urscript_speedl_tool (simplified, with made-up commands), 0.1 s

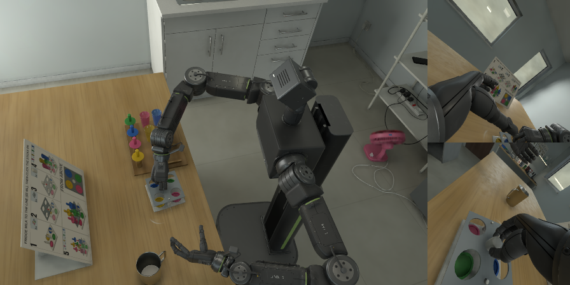R -108 1183 745, -1 100 1, -1 1 -100, 17, tips 12 24 104, 20 54 105, 5 52 105, -8 35 48, -18 34 43. L -4 1030 466, -46 0 89, 89 0 46, 81, tips 13 10 103, 18 -89 104, 3 -90 105, -11 -90 102, -24 -88 86. Base. Camera 1260, 6 77 63, 100 -8 0

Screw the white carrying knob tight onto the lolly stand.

right: speedl(in_tool([0.000, -0.004, 0.003, 0.00, 0.04, 1.51]), a=5)
right: rq_move(249)
right: set_thumb([0.000, 0.010, -0.005])
right: set_index([0.000, 0.000, 0.000])
right: set_middle([0.000, -0.010, -0.005])
right: set_ring([-0.010, 0.008, -0.005])
right: set_little([0.000, 0.000, 0.000])
left: speedl(in_tool([0.000, 0.000, 0.000, 0.00, 0.00, 0.00]), a=5)
left: rq_move(0)
left: set_thumb([0.000, 0.000, 0.000])
left: set_index([0.000, 0.000, 0.000])
left: set_middle([0.000, 0.000, 0.000])
left: set_ring([0.000, 0.000, 0.000])
left: set_little([0.000, 0.000, 0.000])
set_base([0.000, 0.000, 0.00])
